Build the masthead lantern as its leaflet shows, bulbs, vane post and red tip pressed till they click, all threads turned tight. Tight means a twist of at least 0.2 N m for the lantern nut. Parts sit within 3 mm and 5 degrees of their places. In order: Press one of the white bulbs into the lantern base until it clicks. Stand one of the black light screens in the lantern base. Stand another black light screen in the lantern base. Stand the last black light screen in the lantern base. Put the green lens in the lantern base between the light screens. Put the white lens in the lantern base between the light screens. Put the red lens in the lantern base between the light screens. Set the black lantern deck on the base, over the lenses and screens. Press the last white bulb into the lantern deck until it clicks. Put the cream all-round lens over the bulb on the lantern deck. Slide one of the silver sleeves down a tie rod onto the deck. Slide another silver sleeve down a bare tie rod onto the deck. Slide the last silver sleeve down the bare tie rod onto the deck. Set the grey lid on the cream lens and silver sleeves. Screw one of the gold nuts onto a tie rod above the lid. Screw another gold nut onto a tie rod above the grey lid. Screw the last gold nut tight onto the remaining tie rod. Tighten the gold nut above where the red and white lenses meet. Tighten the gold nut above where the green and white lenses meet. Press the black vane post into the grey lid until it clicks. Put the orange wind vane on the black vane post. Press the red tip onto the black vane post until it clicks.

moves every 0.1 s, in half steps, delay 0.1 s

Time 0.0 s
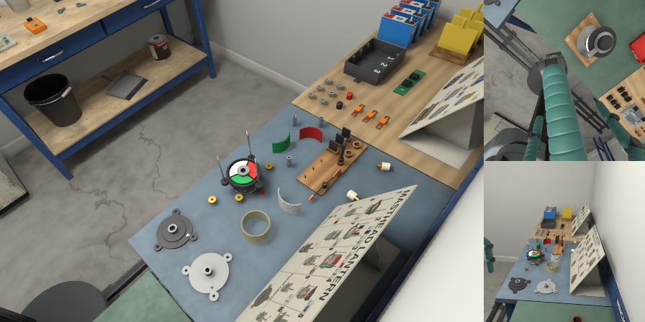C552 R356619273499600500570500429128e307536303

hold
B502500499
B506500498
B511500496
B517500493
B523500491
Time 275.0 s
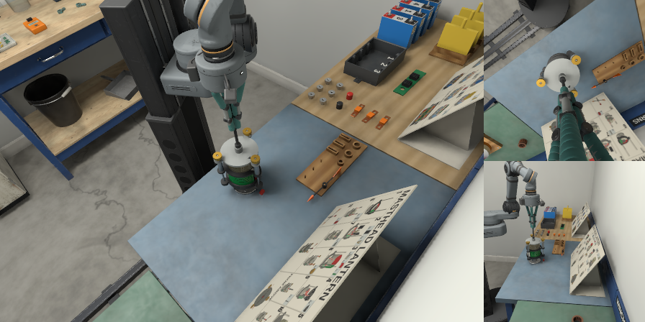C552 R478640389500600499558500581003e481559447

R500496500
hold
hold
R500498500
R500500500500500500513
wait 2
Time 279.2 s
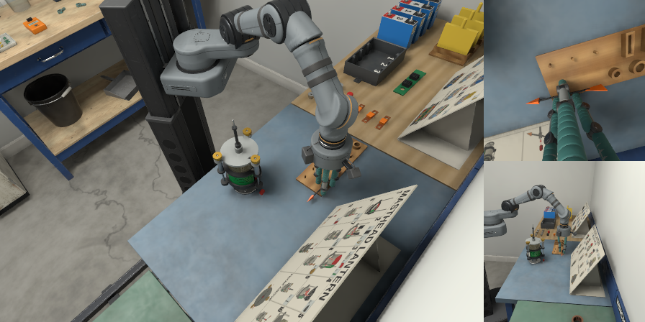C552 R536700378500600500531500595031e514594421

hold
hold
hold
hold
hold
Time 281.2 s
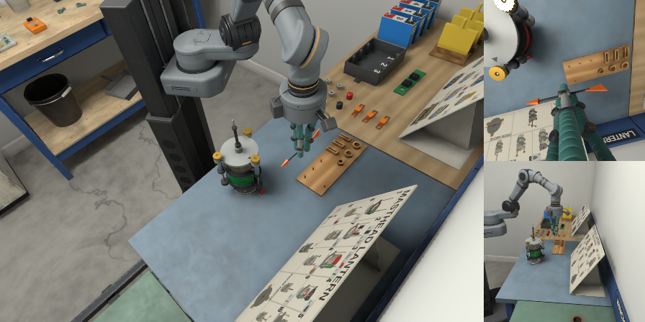C552 R516659382500600500529500596014e498568435

R416430510500498502500
R416430512
R416430512
R416432512502498500500
R416436510
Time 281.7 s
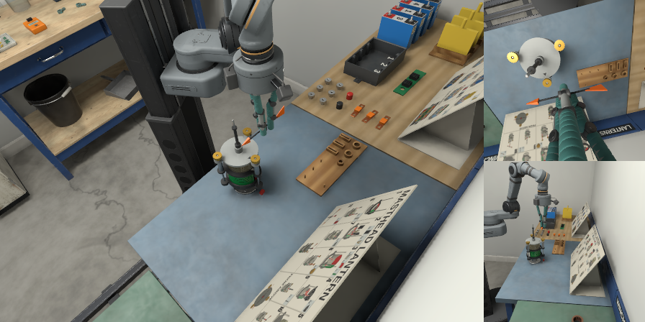C552 R494639386500600499528501596014e486560444

R422446510
R448480507502498502500
R474512503
R492516500502500502500
R498506500
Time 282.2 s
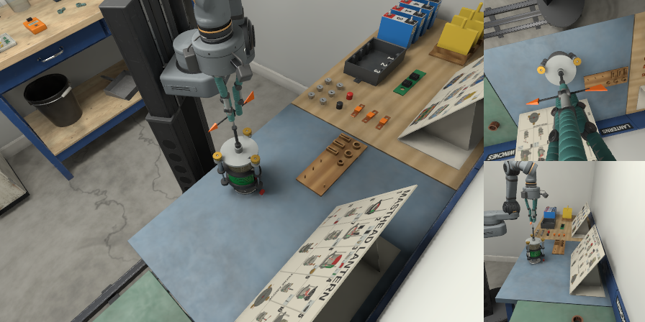C552 R478630388500600500526500596014e480558447

R498500500
hold
hold
hold
R500508500
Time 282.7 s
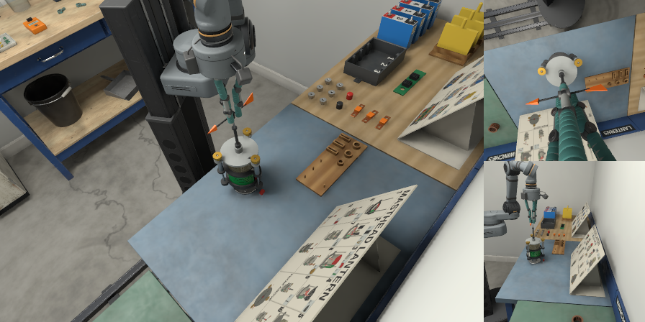C552 R478631388500600500527500596014e480558447

R500516500
R500518500
R502516500
hold
R500504500
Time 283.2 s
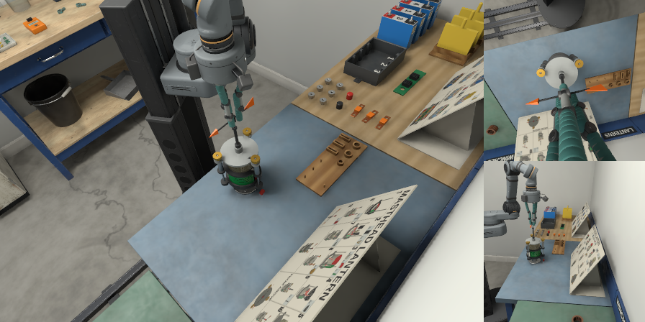C552 R478635389500600500527500596014e480558447

hold
hold
R500514500
R500526500
R500524498
R500516498
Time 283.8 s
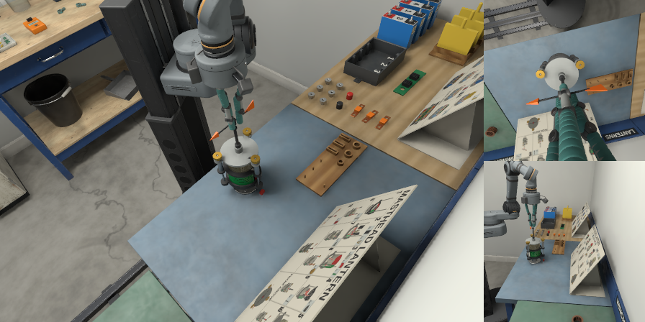C552 R478638389500600500527500596014e481558447

R500508500
hold
R500502500
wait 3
R498502500500500500516
hold
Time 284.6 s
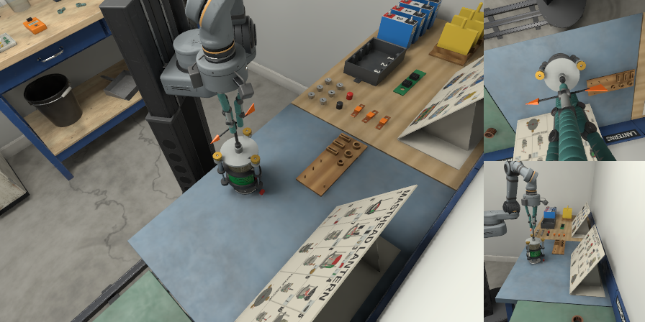C552 R478640389500600500527500596014e481558447

hold
hold
hold
hold
R502496502
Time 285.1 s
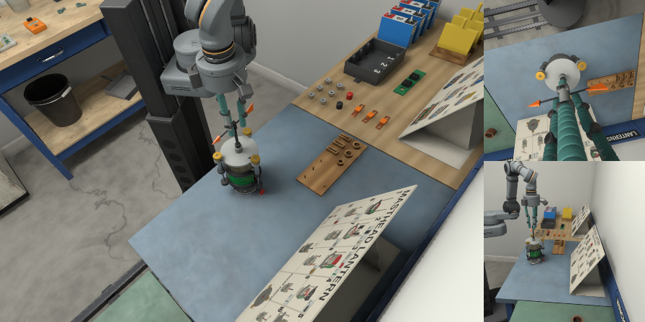C552 R478640389500600500527500596030e481558447

R502480500
R504462496500498502500
R504456496498482504500
R506462498498462506500
R518474501496440512500
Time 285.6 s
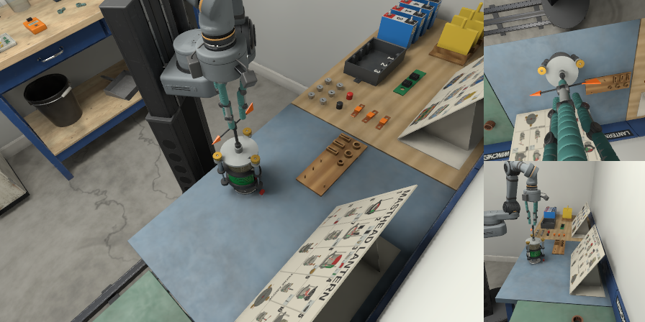C552 R478632388498600499517502598030e481558447

R530486499496426516500
R540502501495420518500
R540514499497418520470
R538520501501418522500
R538522499503418524500
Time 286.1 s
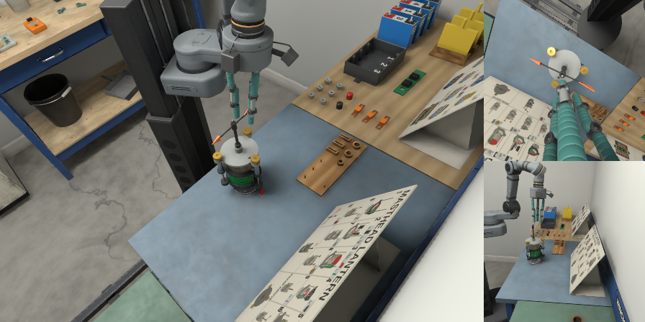C552 R487632388485598490448501586029e485557452

R538524499503420524500
R536526501505422524500
R532528501509422526500
R530532501511422528500
R526536499513424530500
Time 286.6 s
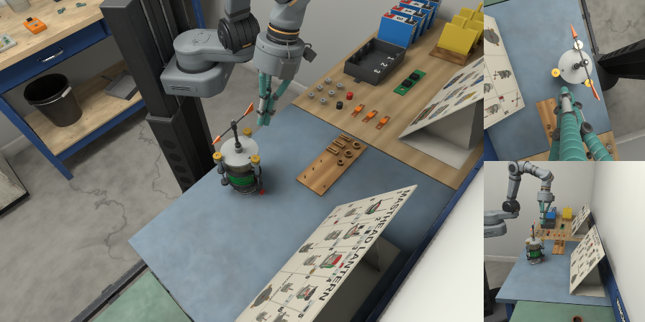C552 R496639388472594481406477526002e491558453

R522538501515424530500
R518540501517426532500
R516540500519426535500
R514542498521428535500
R510542498523430537500
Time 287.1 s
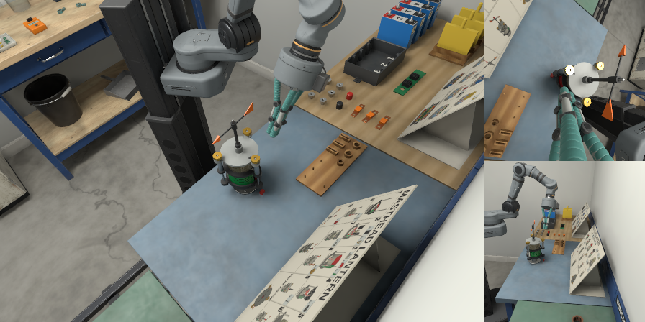C552 R502649387460587473425452455002e499560451

R506544500525432539500
R504544500527432539500
R502544500529434541500
R500542500529436543500
R498544500531436543500
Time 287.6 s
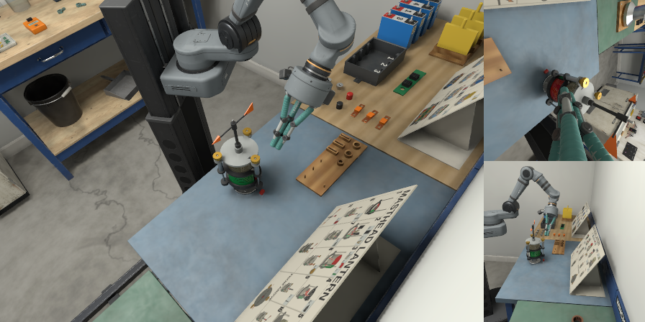C552 R503661387449578465489454412002e509566446

R498544500535438543500
R498544498537440545500
R498544498537442547500
R500544500537444549500
R500542502539446549500
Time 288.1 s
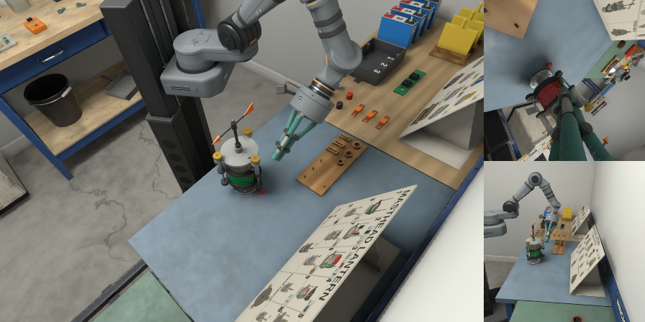C552 R503674387439567458553495415002e521575440

R498542500541448549500
R498544498543450551500
R498544500545454551500
R500544500547454553500
R498542500547456553500
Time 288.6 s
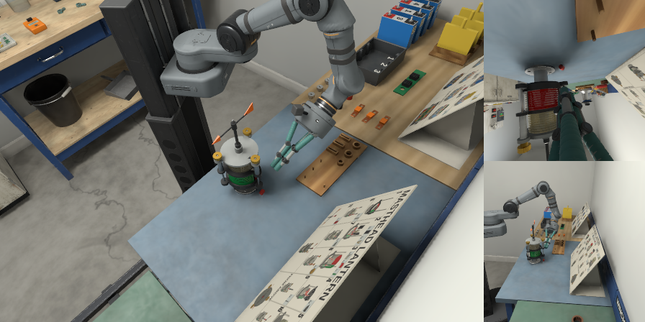C552 R502685386431554453572555457002e534590435

R498542500547458553500
R500542500548462553500
R500540500547466551500
R498532500537474541500
R498520500523484527500
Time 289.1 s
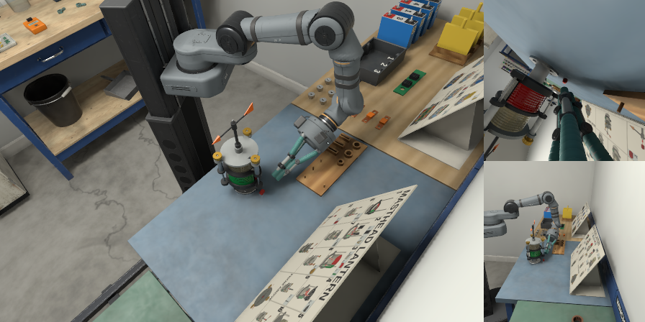C552 R502696386425541448540591513002e543609434

R500510500512492512500
hold
hold
hold
R490504490
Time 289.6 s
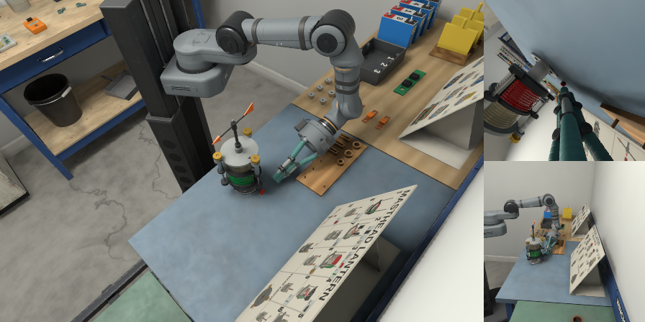C552 R502698386424538447531592522002e544614434

R481508479
R473510473498500500500
R475510473
R479508479
R484506486
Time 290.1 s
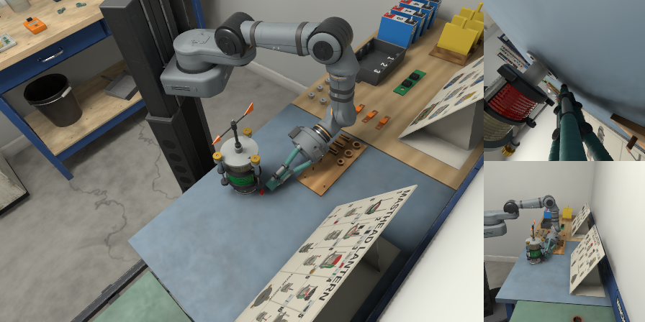C552 R497701381424538447531593521002e542616428

R488504488
R492502486
R493500482
R489500478
R487500474500500502500
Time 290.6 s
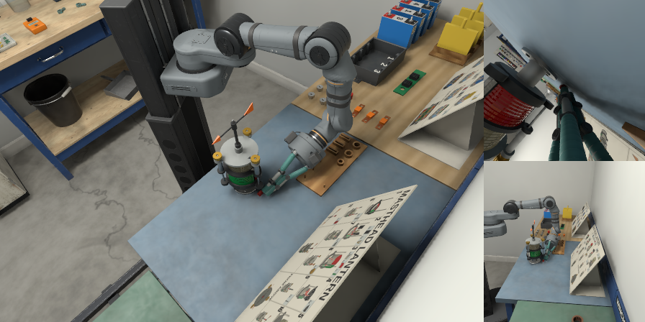C552 R494701376424538447531593521002e539616424

R487500470
R487500468
R487500470
R487500470
R487500470
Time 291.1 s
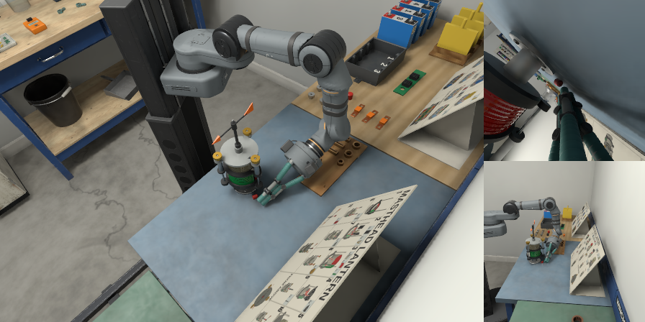C552 R490701368424537447531593521002e535617418

R487500468
R487500470
R487500474
R491500476
R493500482
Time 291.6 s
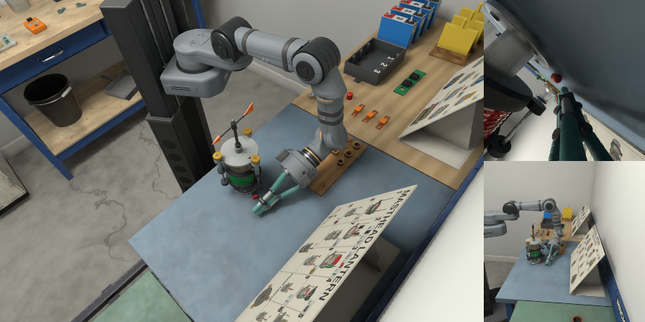C552 R486701361424537447531593521002e531618412

R494500488
R498500494
hold
hold
hold
R502482504
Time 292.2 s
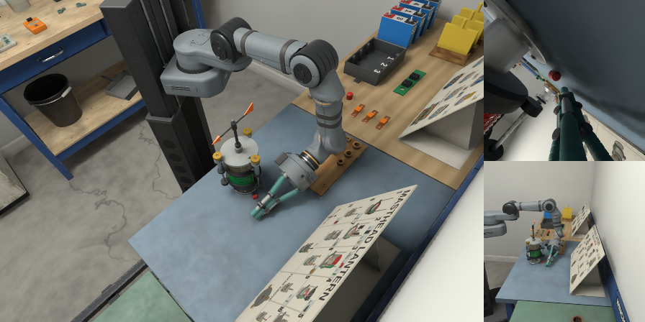C552 R485701358424537447531593521002e529618410

R504466508502500498500
R504460506506500488500
R502462502515502480500
R502462502521502473500
R502462502523502465500
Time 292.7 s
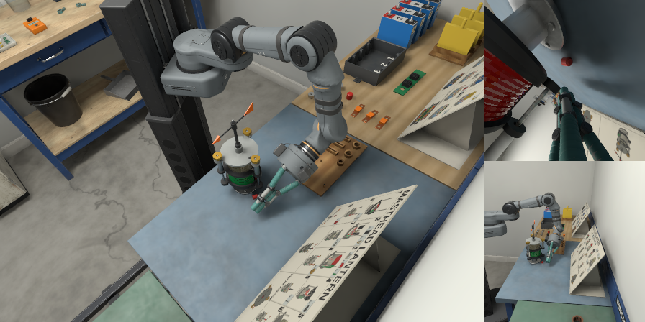C552 R486693359427546449538589526002e526604412

R502464502513512456500e430402516
R500468500501526452500
R504472500489540452500
R504476500481550451500
R502478500481554453500
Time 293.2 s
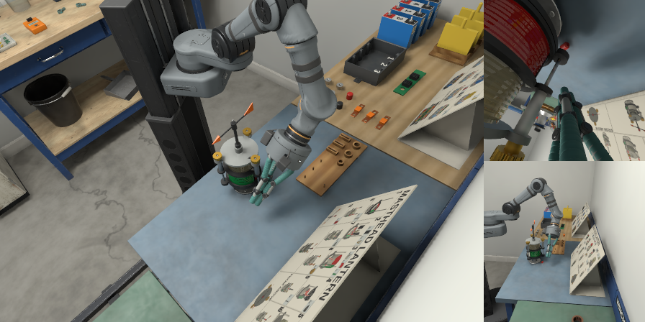C552 R487684360445575462574564520002e509581415

R502476500483558454500
R502476500487560456500
R502476500489560458500
R502476500491562460500
R502476502493564462500
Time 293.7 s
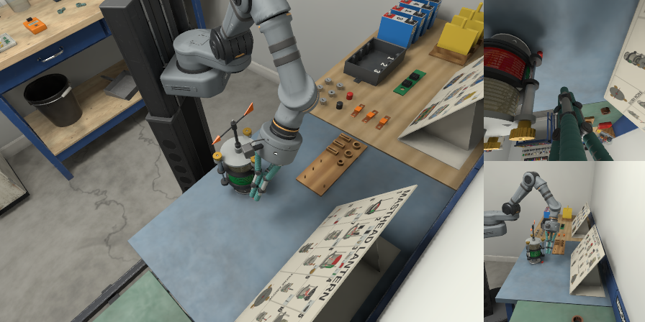C552 R487678360463589474590527465002e497572418

R502476502497566462500
R502476502501568464500
R502474502503568466500
R502476502505568470500
R504476502509568472500
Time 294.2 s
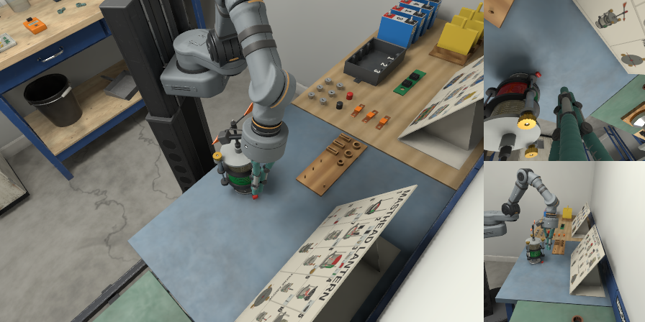C552 R488671361483598488555500416002e487568417

R504478502511562474500
R502484500509548482500
R500488500506530488500
R500494502504514494500
hold
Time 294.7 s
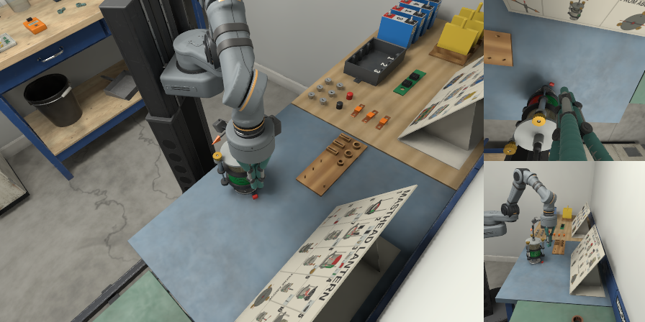C552 R489666361500600499507499400002e480567414

hold
B500499501
B498495504
B493488510
B487480518
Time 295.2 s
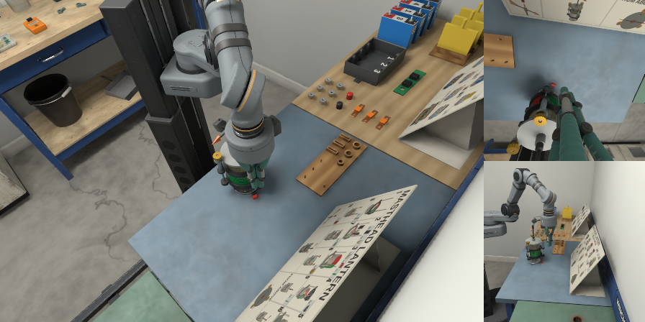C552 R489666361500600500507500400002e479567414

B483471526
B479464533
B473459538
B468454543
B463450547
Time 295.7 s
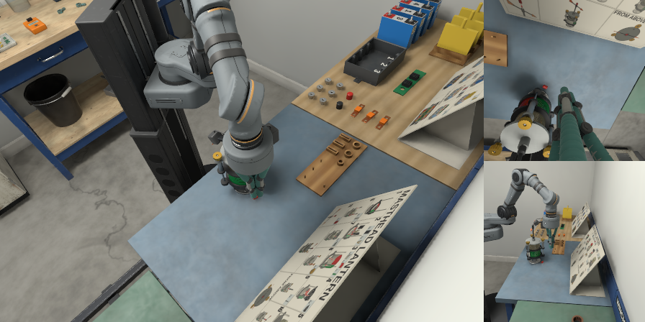C552 R488666354500600500518500402002e473567406

B459448550
B456448552
B455450552
B453453551
B453457549
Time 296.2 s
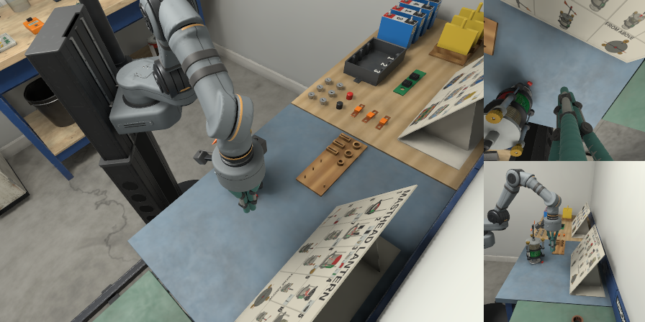C552 R483666344500600500537500407002e459567392

B455461546
B457466543
B462472537
B468477531
B474483524
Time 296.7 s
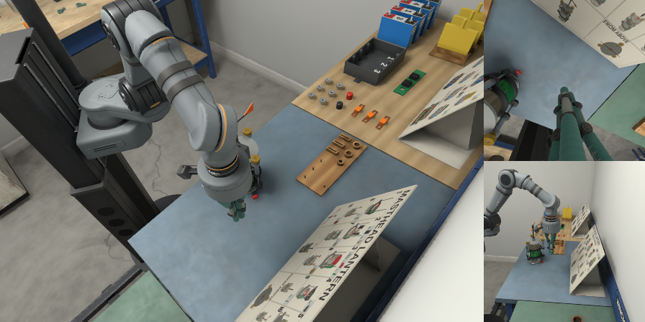C552 R476666339500600500551500414002e445567382

B481489517
B490494509
hold
hold
hold
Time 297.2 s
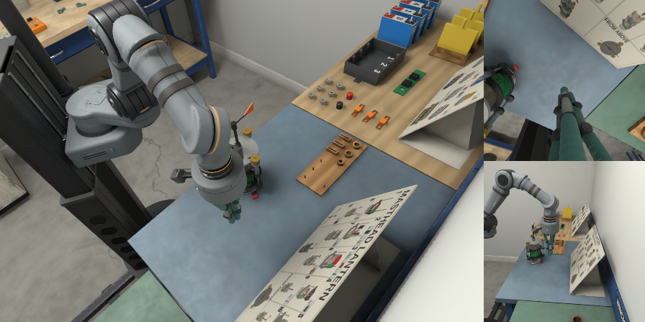C552 R474666338501600500555500416002e439567379

hold
hold
hold
hold
B497498500
B487492500
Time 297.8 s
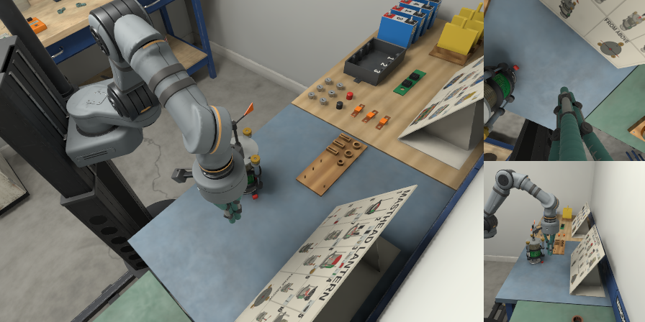C552 R474666338500600500555500416002e440567379

B475486500
B468482500
B471483500
B484490500
hold
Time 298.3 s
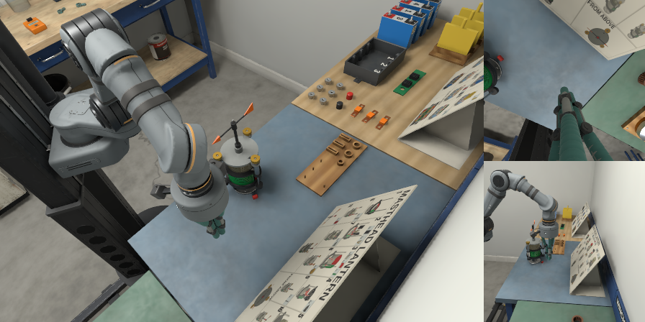C552 R463665328501600501555500416002e430567369

hold
hold
hold
hold
hold
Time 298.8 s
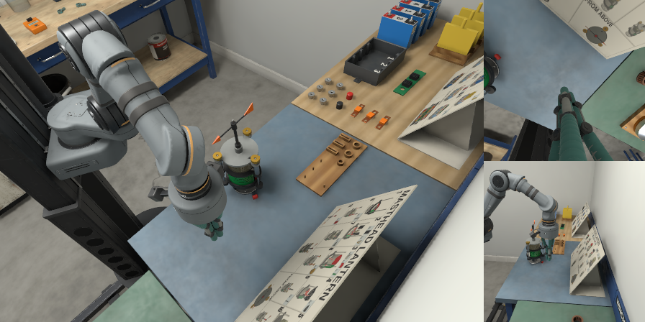C552 R463666328500600500555500416002e429567369

hold
hold
hold
R502486502502524500528
R506476508502552498500
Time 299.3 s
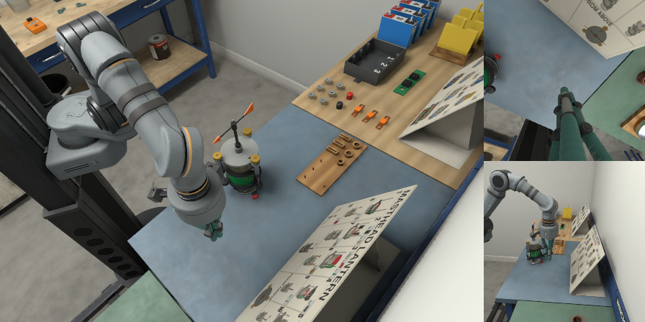C552 R463666328500600500555500416002e429567368

R511486522502572498500
R517502534504582500500
R521518537504586500500
R519528533504586500500
R517532531504586500500
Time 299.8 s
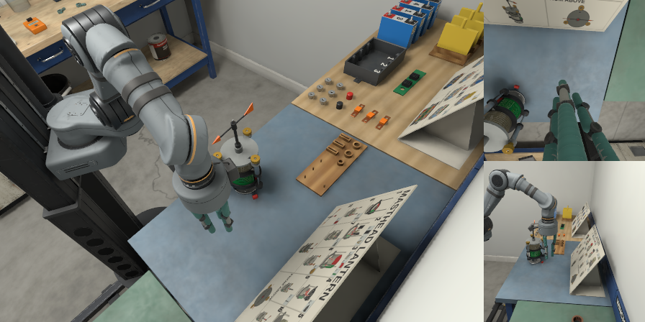C552 R467664334502600502492502400030e431567373

R517532532506588500500
R519532535506588500500
R519532533506588500500
R517532531506586500500
R517530531506586502500
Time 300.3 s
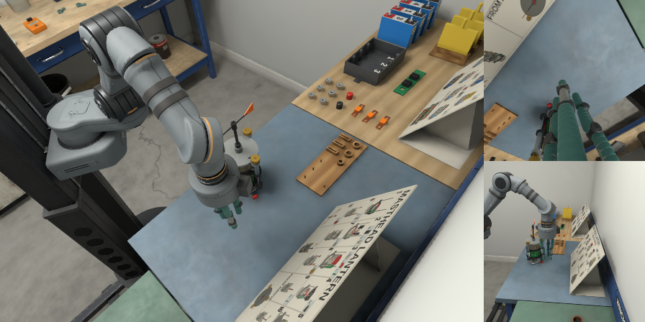C552 R472673343504600504422506438030e435571377

R517530532506588502500
R519532533506588502500
R519532533506588502500
R519532533508586502500
R517532532508586504500
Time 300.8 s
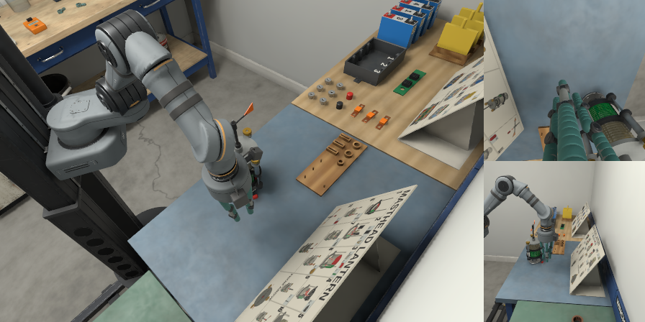C552 R477682351506600506401505516030e439575381

R515532530508586504500
R515534524508584504500
R511536520508580504500
R506532510506562502500
R502522504504542502500
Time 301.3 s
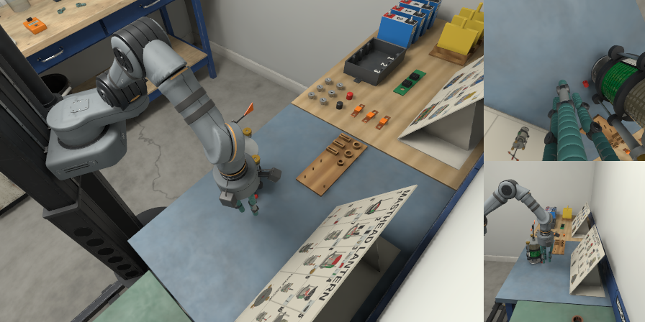C552 R482691359507599508442498581030e443580384

R500510502502520500500
R500502500500506500500
hold
hold
R502494500500482488491
